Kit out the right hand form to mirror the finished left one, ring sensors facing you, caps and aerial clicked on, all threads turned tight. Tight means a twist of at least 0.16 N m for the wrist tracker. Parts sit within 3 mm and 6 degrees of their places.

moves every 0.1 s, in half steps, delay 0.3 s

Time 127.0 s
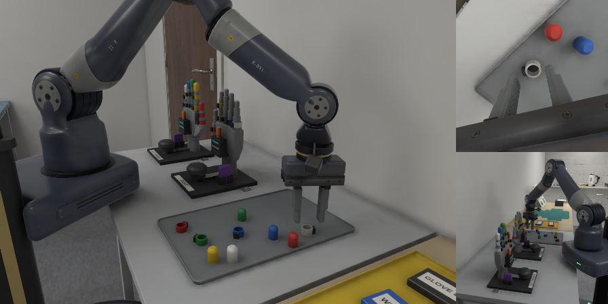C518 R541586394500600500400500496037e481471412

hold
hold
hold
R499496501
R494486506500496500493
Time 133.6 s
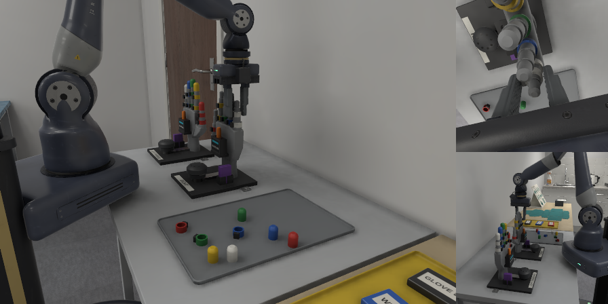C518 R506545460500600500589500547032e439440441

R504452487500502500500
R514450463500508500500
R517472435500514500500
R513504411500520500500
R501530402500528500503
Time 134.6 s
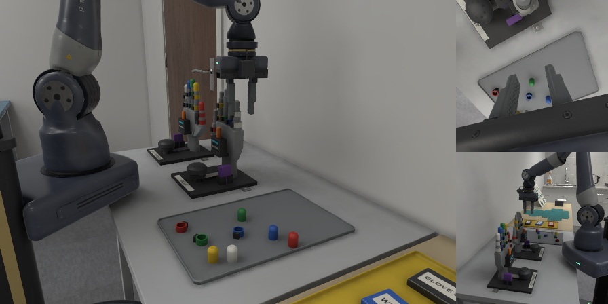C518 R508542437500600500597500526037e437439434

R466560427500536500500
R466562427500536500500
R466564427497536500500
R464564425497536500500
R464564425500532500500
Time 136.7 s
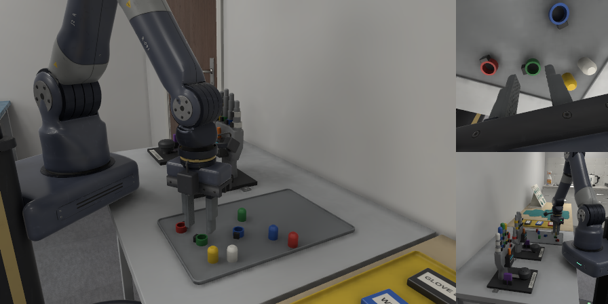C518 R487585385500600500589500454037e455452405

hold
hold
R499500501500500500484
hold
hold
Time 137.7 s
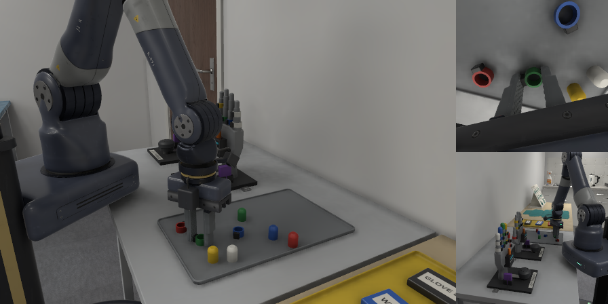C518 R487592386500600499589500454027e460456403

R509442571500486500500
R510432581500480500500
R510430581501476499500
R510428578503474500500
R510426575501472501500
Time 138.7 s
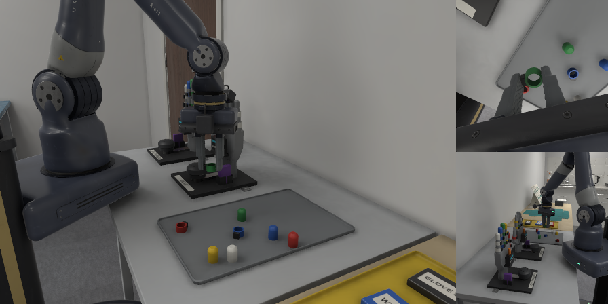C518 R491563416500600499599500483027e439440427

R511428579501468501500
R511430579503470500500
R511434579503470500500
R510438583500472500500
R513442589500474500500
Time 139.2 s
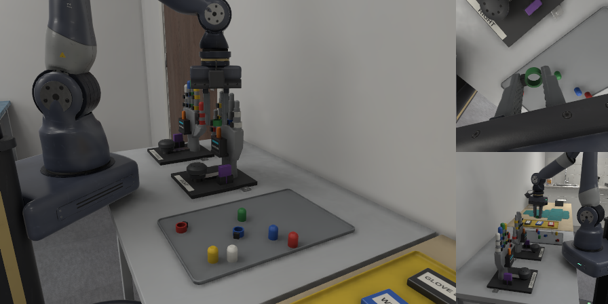C518 R494545434500600499599500510027e425437433

R514454593501476501500
R513468592501480501500
R509488579501484499500
R507502558501490499500
R506506534
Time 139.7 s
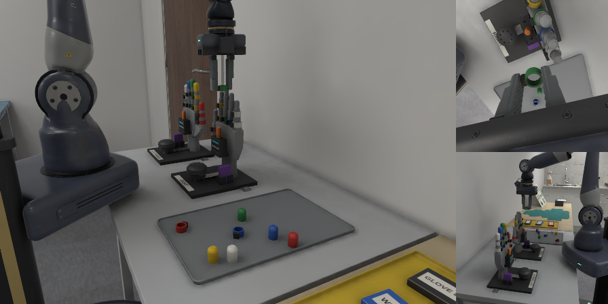C518 R497527459500600499593500538027e424436436

R503504517501498501500
hold
hold
hold
R500508497494500506500
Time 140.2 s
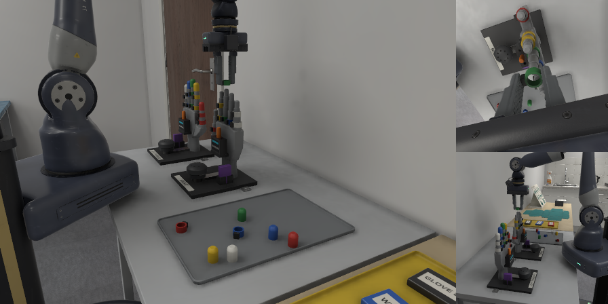C518 R499526473500600499589500545027e428437440

R501518496490500513500
R504526499492500514500
R504528501493500513500
R503522500
R500518500
R500514500
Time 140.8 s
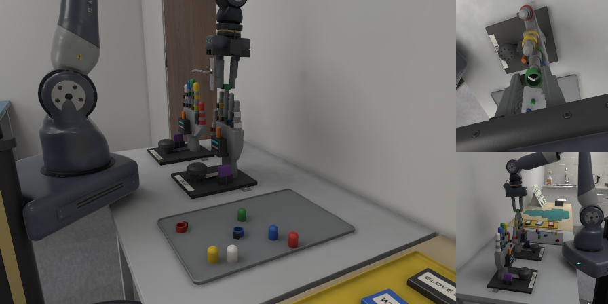C518 R499529473494600495589507546027e434439443

R499514499503500497500
R499516499507500490500
R499524499508500483500
R500522500507500484500
R500524500503500492500
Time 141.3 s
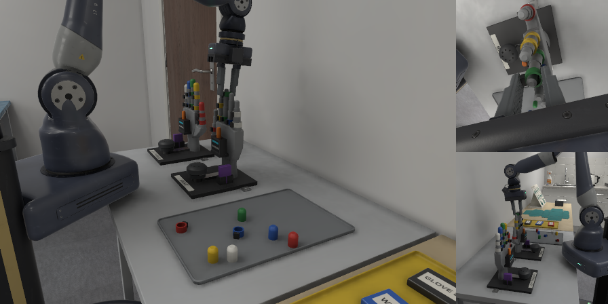C518 R499534473490599493588512545027e437440444

R500520500
R499512499501500499500
hold
hold
hold
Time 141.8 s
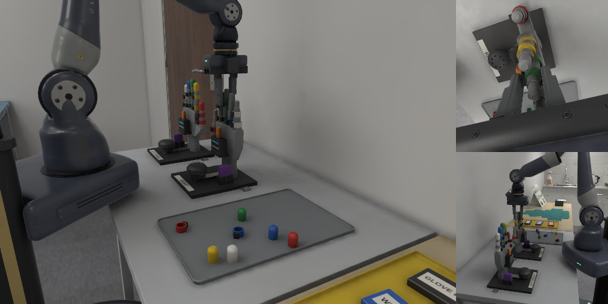C518 R499541473500600498589500546027e434439443

R500502500499500501510
R500502500499500501507
hold
hold
R499486499
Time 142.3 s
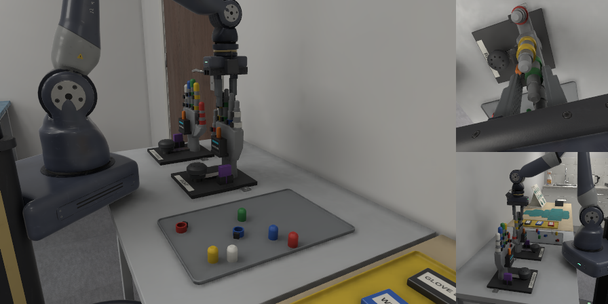C518 R499541473500600498589500546034e434439443

R499464499
R507446490501506499500
R520436475501514499500
R531450449500526500500
R539484424500542500500
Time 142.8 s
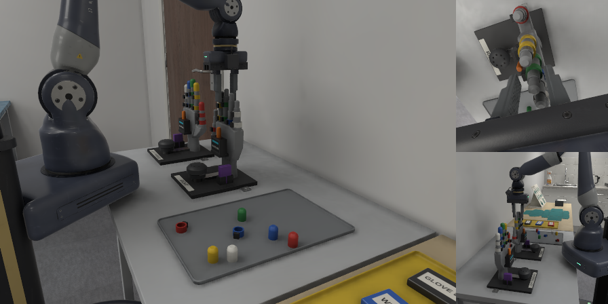C518 R499538473500600498589500546034e433439442

R535522408500556500503
R525542404500568500500
R514554407500574500500
R505560412500576500500
R500560421499576499500
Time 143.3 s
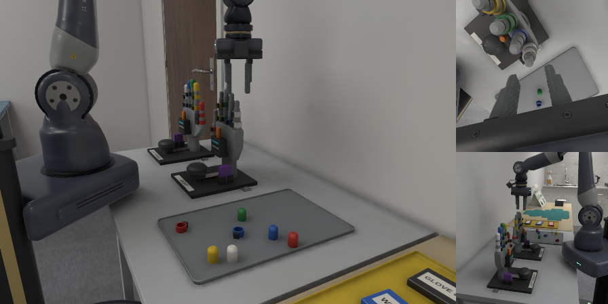C518 R508532455500600499600500510037e433438438

R498562422499578499500
R497562426500578500500
R494562429500576500500
R491564429500578500500
R490566428499578499500
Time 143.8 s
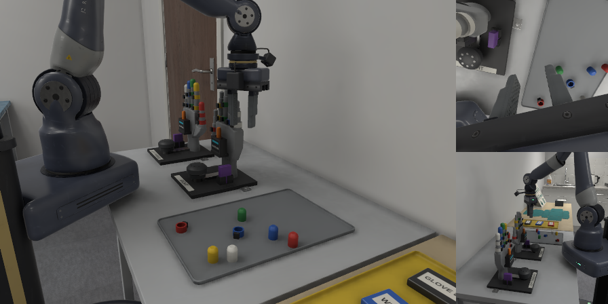C518 R509548432500600499581500441037e440440433

R491568426497576500500
R491568424500574500500
R490572419500572500500
R491570418500564500500
R493560425500552500500
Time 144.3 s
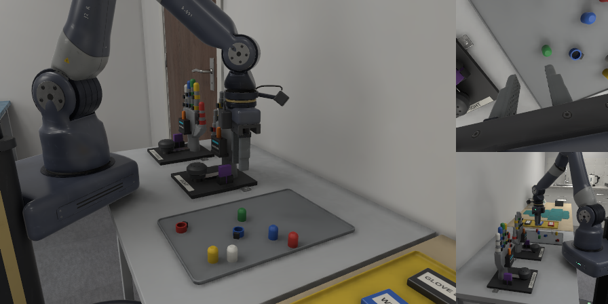C518 R507566413500600499521500402037e451445425

R497544441499536499500
R500526460497522500500
R499512479
R500504492500502500500
hold
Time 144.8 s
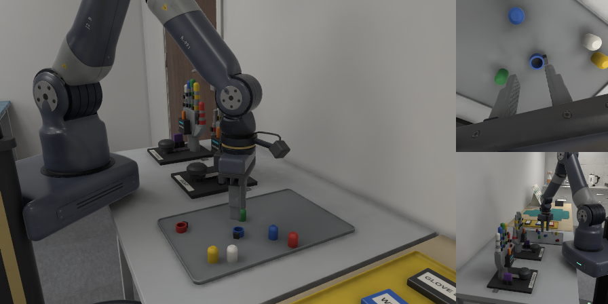C518 R505581395500600500474500403037e462453412

hold
hold
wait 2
R497498503
hold
hold
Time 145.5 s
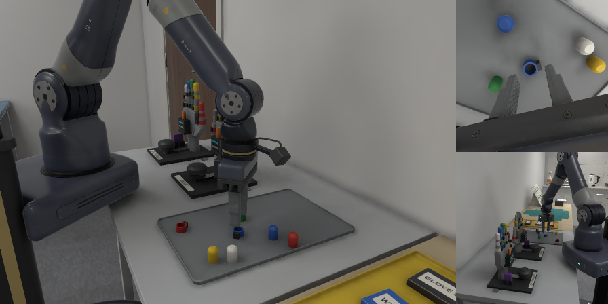C518 R506583392499600500470500405037e463455410

hold
R500516500
R500532500499502499500
R500538500
R499534501
R499522501
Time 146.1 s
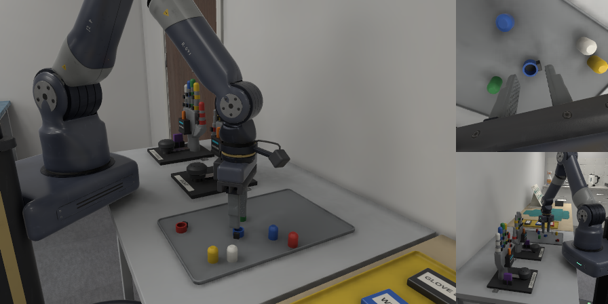C518 R505585392499600500470500405037e464455410

R500508500
R500502500
hold
R499500501500500500484
hold
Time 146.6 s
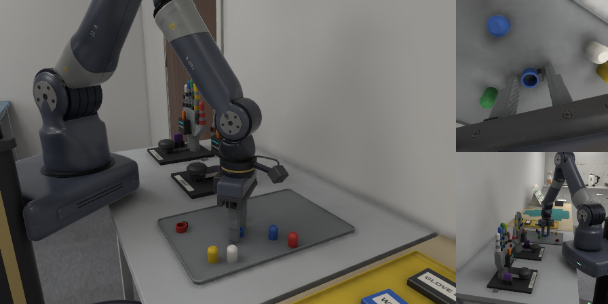C518 R506592392500600500469500405037e468460408

hold
hold
R500496503
R500486508500500500493
R499474518500502500504
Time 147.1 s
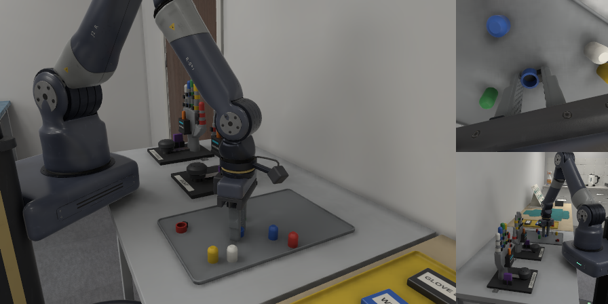C518 R505592392500600500469500405027e468460408

R497454542500508500500
R496438566500514500500
R497426576500520500500
R497424574501522501500
R496420572501524501500
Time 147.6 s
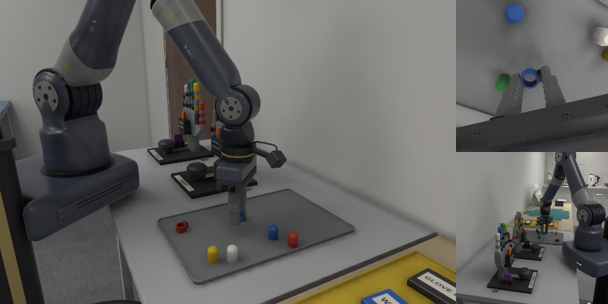C518 R505586396500600500467500406027e465456412

R494420571501526501500
R496422569500528500500
R499422569500528500500
R499420572501528499500
R497422571503528500500
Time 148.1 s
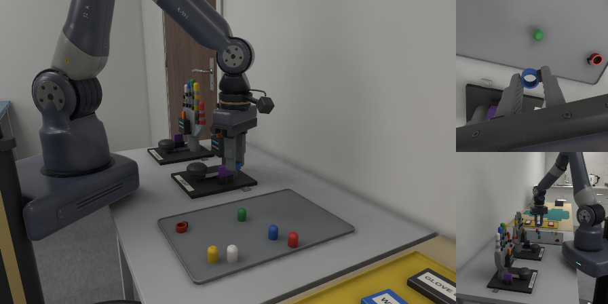C518 R504565416500600499447499415027e450444426

R497424571501528501500
R496426575501528501500
R497430579500528500500
R497436582500526500500
R496446586501522501500
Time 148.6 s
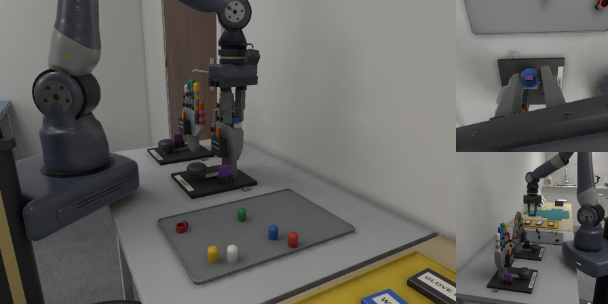C518 R504542437500600499425499434027e435439433

R496458589501518501500
R496482575501514501500
R497500557501510499500
R500506534501506499500
R500504514
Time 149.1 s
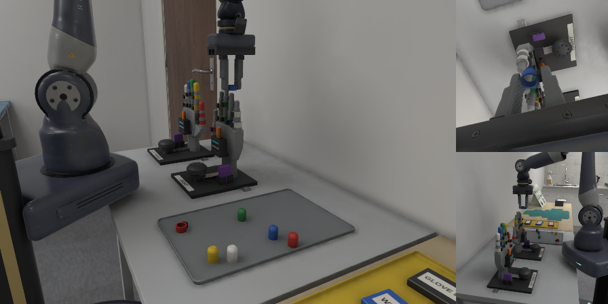C518 R503528458500600499413499450027e429437437

R499502504
R499500501
hold
hold
hold
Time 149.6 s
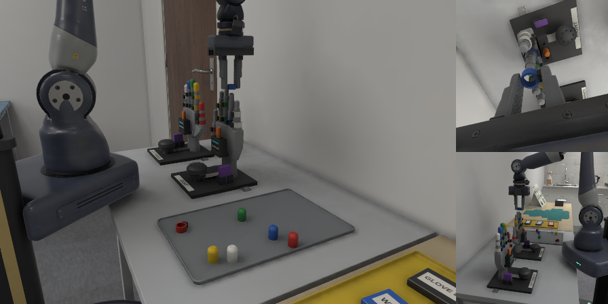C518 R502529467500600500411500455027e430438439

hold
R500500497
hold
R501500499
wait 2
R500508500496500507500
R499518501494500514500
R501526501494500514500
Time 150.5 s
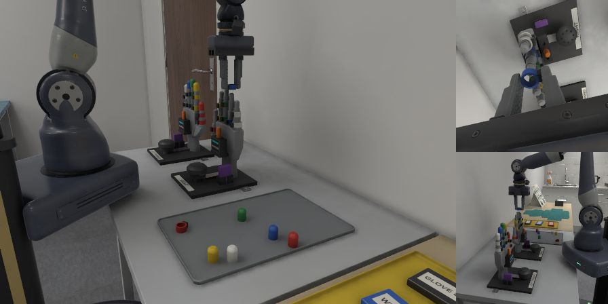C518 R503529466500600500411500454027e430438439

R501526501494500511500
R501522501496500507500
R500518500
R500514500501500499500
R499512499501500496500
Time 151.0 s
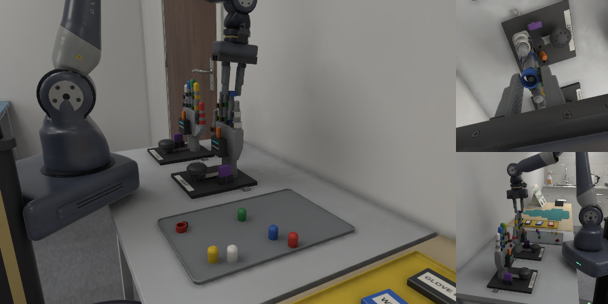C518 R503534467490599495412489455027e438440442

R499516499506500489500
R499522499508500483500
R499520499508500486500
R500522500506500492500
R500518500
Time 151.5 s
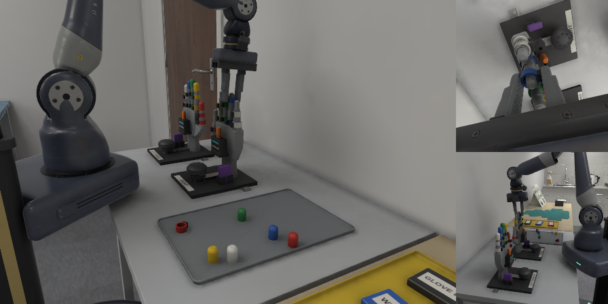C518 R502538467492600496411491454027e438440442

R500510500
hold
hold
R499502499500500500510
R499502499500500500507
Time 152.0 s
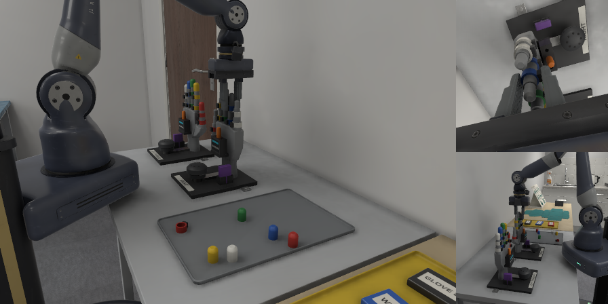C518 R502543467500600500411500454027e436439442

hold
R500500500
R500488500
R500464500
R503444489
R510436467
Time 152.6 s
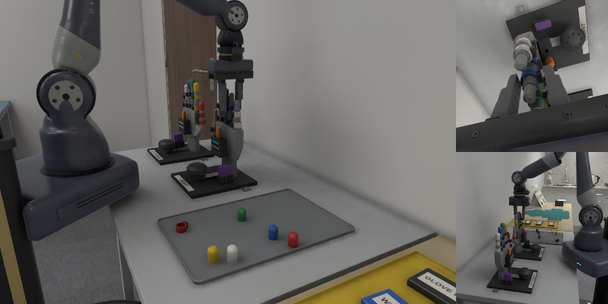C518 R502543467500600500411500454034e436439442

R510452439
R504488414
R494524401500498500503
R481546405499494501500
R473556414500488503500
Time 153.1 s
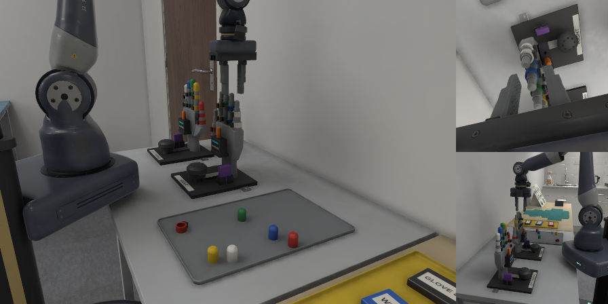C518 R504531460500600501411500454034e431438438

R467564419501482504500
R463570424504476507500
R460574427506470508500
R460574429506466508500
R457574432506466508500
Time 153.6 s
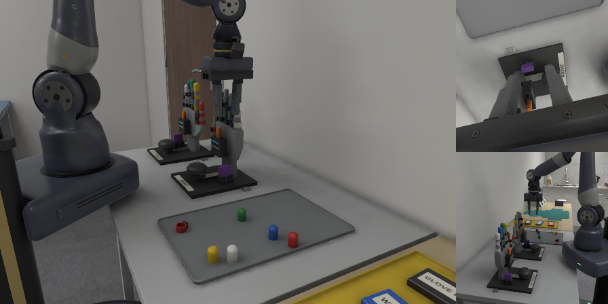C518 R499543435498600502415499447037e430438433

R457574435506466508500
R456576434507466507500
R459574434507468507500
R459572431506472506500
R465562436504478504500
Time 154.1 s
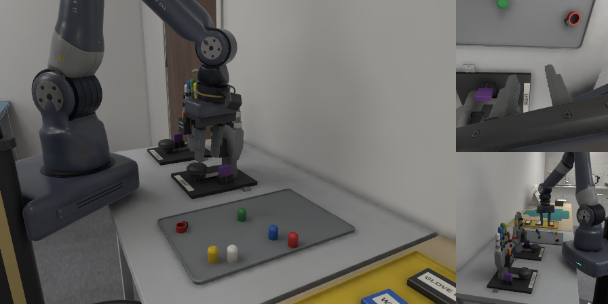C518 R488563416488599506435497424037e442441425

R472546449503484503500
R483528466501490501500
R491514483
R497506492500498500500
hold
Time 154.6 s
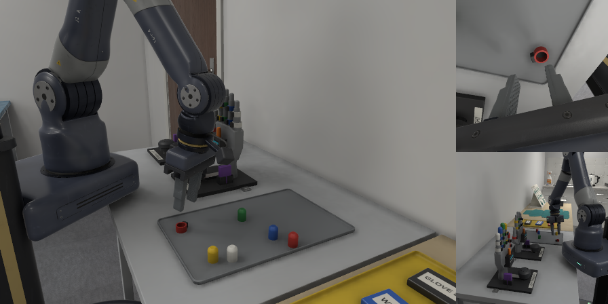C518 R478580401482598509454500411037e454449412

hold
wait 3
R500498503
hold
hold
hold
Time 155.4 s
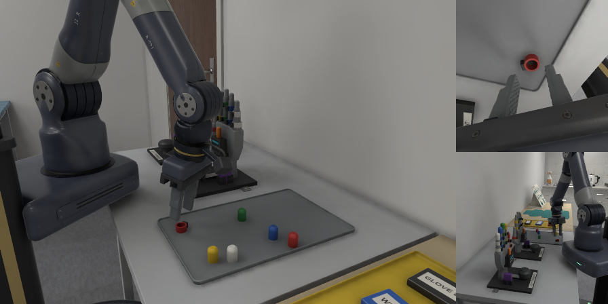C518 R477583397481598509457500410037e455450409

R499514501
R499528501500502500500
R499534501
R499532501
R499520501
R500508500500500500484
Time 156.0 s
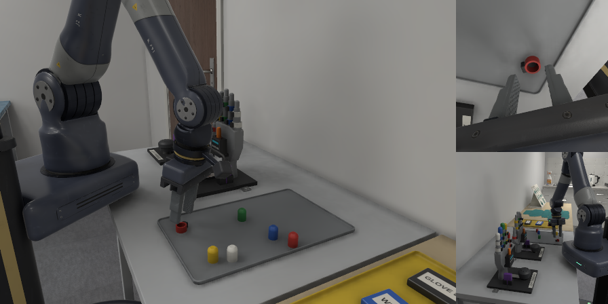C518 R477585397481598509456500410037e457452408

hold
hold
hold
R500496503
R500484506499496499493
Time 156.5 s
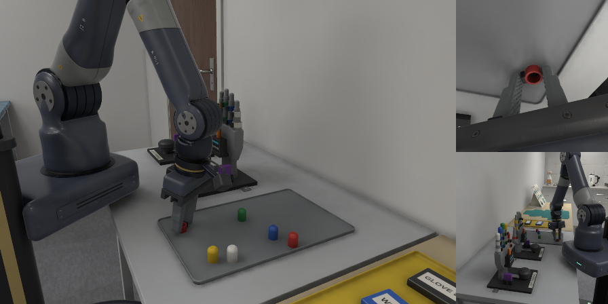C518 R477590397481598509456500410028e461455406

R499466513499490499504
R499444538501476496500
R499430564503460492500
R499426581504446490500
R500430588504438490500
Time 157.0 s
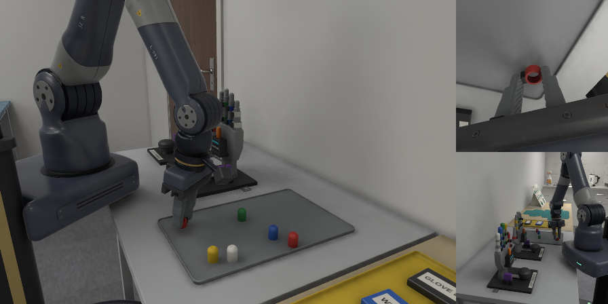C518 R477587398482598508459500409027e458452409

R502434592503432492500
R500438593501426490500
R500442591501424490500
R502444589500422492500
R503448588500422494500
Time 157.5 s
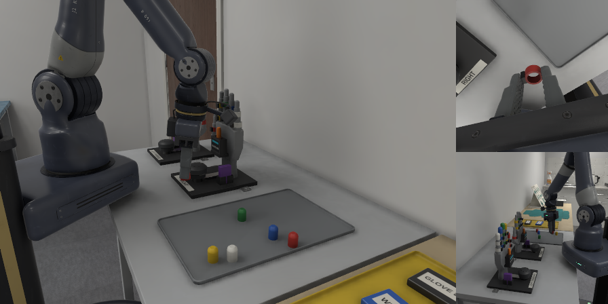C518 R477570417487599503503503400027e439440427

R506450588499422496500
R507452589496422496500
R509452590494422497500
R509454593493422499500
R512456596492422500500
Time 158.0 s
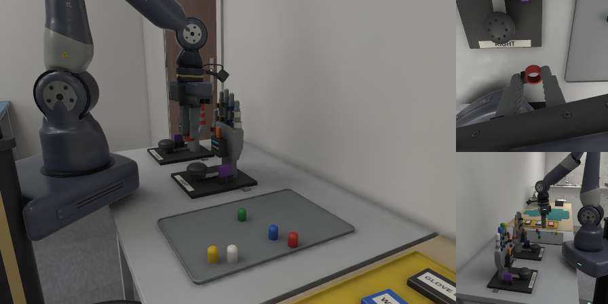C518 R477553443496600494574499432027e421436434

R516460600490426501500
R520464602492430503500
R528476602492436503500
R538492592492446503500
R543514565493458501500
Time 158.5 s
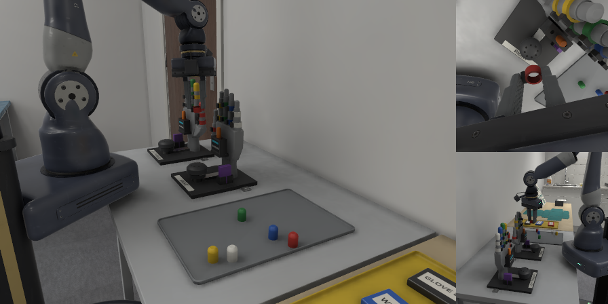C518 R480541469504599486600495499027e420436438

R538528532496472501500
R525524511497486500500
R513510501500496500500
hold
hold
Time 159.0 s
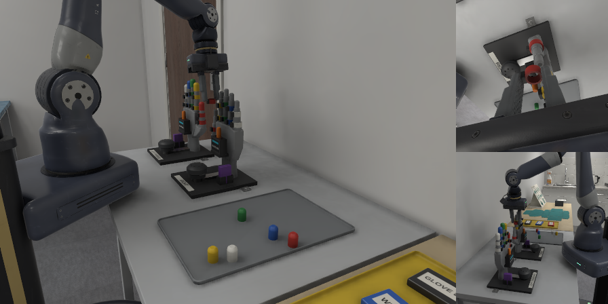C518 R488540488509598482591499542027e431440451

R499500499
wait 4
R500500497
hold
hold
hold
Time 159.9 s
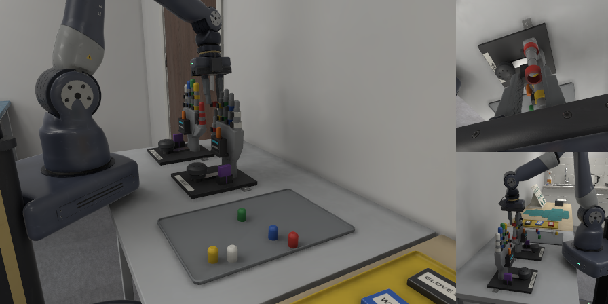C518 R491542489509598482589500545027e433440452

R500508497494498506500
R503516497490498513500
R506524500492500514500
R506526500493500513500
R503522500496500507500
R500518500
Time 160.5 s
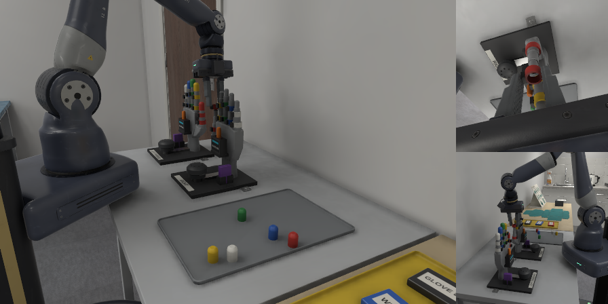C518 R491545489504597478588507546027e436442454

R499514499
R499512499503500497500
R497516497506500489500
R499520499508500483500
R499520499508500486500
